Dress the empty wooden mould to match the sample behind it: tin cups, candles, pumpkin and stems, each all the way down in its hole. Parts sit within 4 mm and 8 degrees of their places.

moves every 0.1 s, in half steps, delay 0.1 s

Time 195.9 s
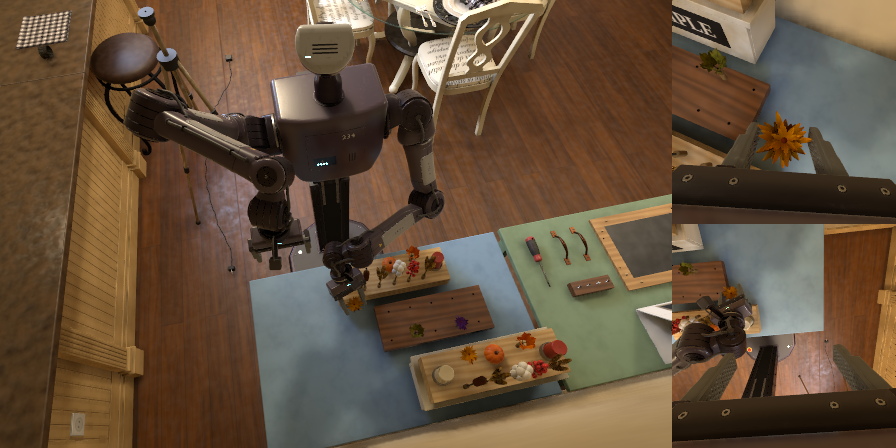C563 R462732342500600500402500481110e402658390 L502818337523582447408500460055e564781408

L444456577500532500500
L462462587500526500500
L492476592500518500500e518516552
L519492591e538508553
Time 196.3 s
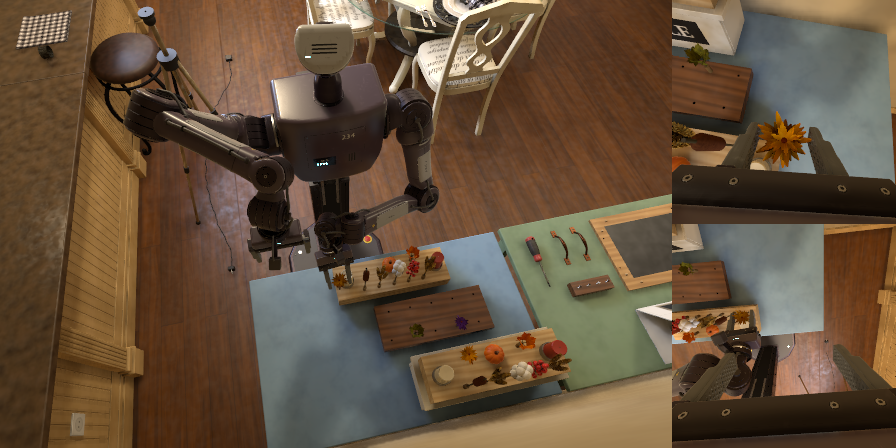C563 R461732342500600500402500481110e402657390 L495811353514582444403500476055e564785418

L547512585501496499500e556498549
L566530576501486499500
L573546566501480501500
L574556553500478500500
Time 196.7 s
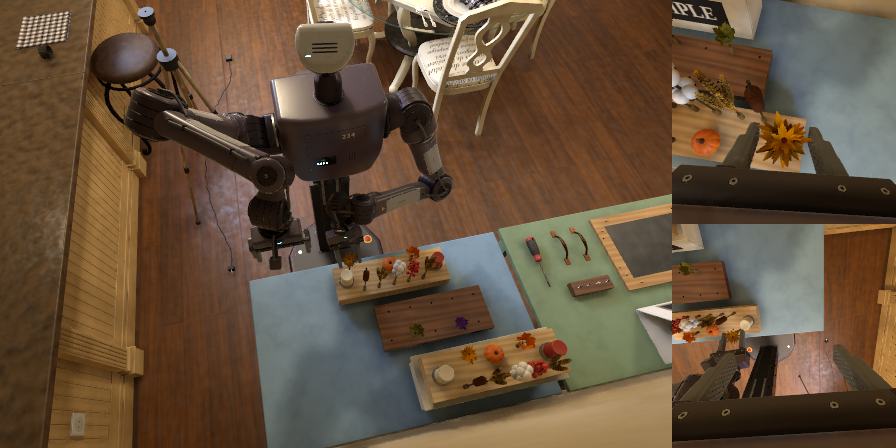C563 R462732342500600500402500481110e402657389 L508817370518582446405500469055e579782426

L567570543500480500500
L555578533501482499500
L537568520501488499500
L518550510
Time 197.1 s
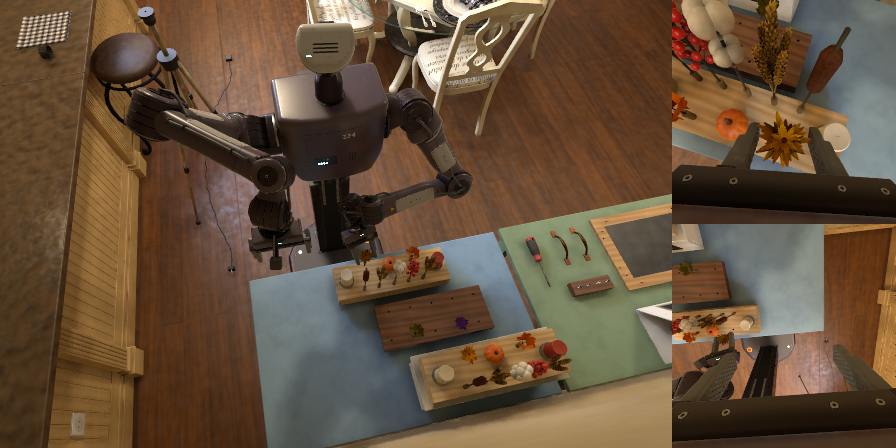C563 R462732342500600500402500481110e402657389 L520832377525582448410500457055e588775421

L506528506
hold
hold
hold
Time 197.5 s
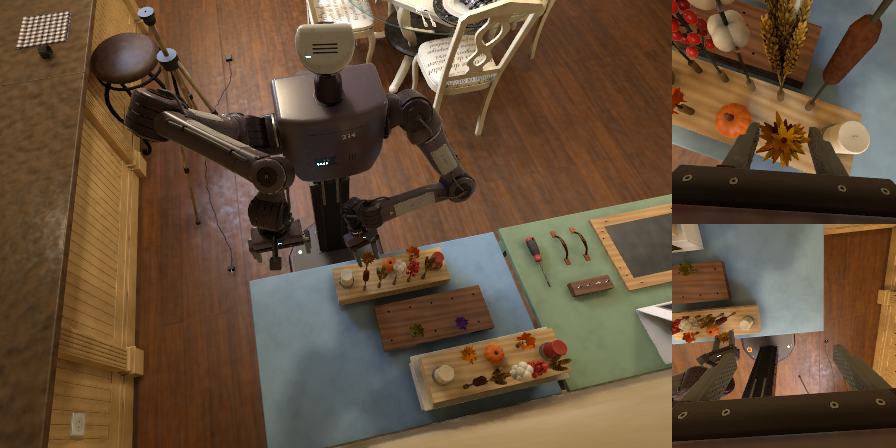C563 R462732342500600500402500481110e402657390 L520836377525582449410500457055e589773418

L501506501
L501516501
L500518500
L500518500
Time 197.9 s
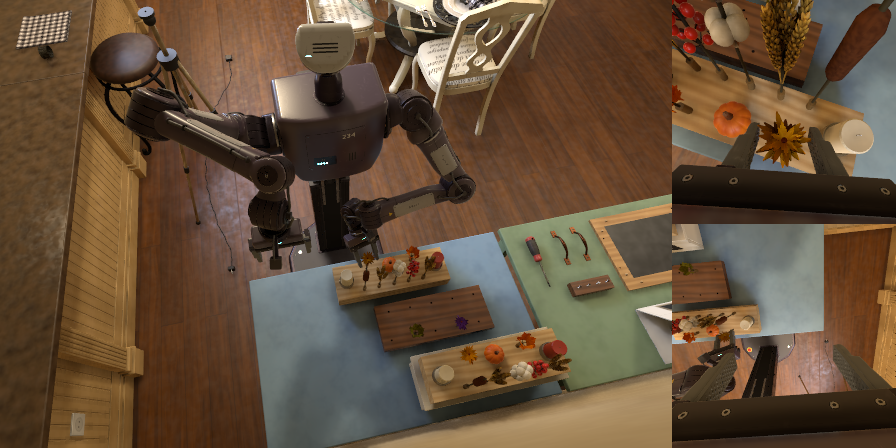C563 R462732342500600500402500481110e402657389 L520839377525582448410500457055e588773415

L500522503
L500528503
L500532503
L501530501
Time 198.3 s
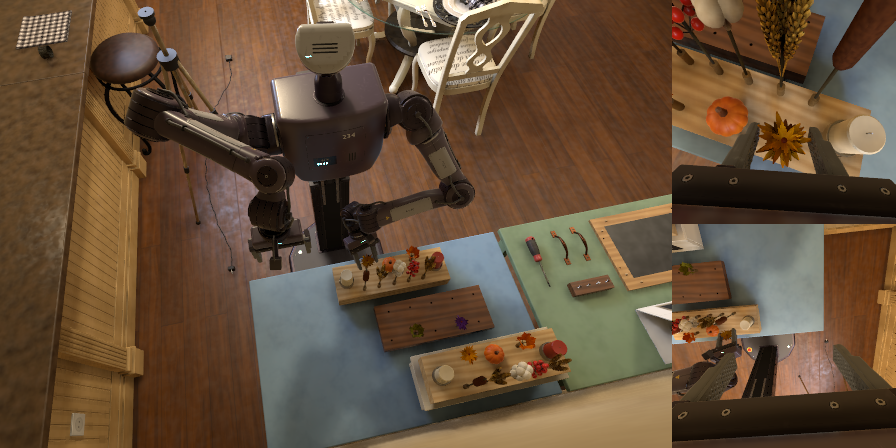C563 R462732342500600500402500481110e402657390 L520845377525582448410500457055e586771409

L501516501
L500504503
hold
hold
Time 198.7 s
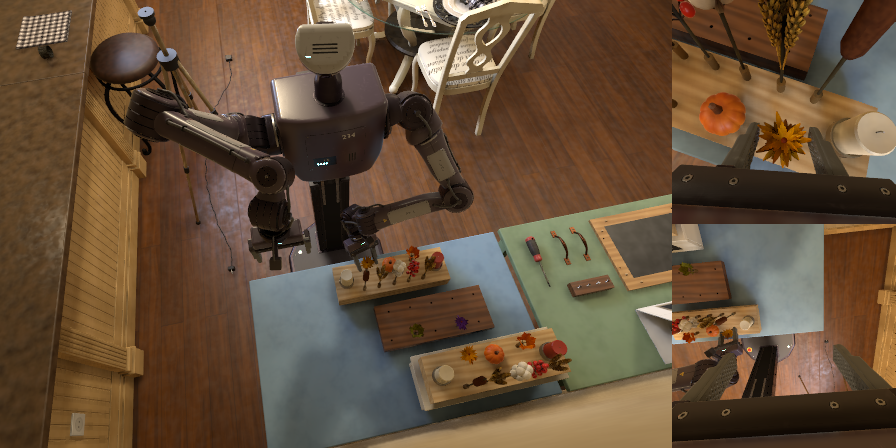C563 R462732342500600500402500481110e402657390 L520847377525582448410500457055e585770407

L501500501500500500518
L501500501
hold
hold
hold
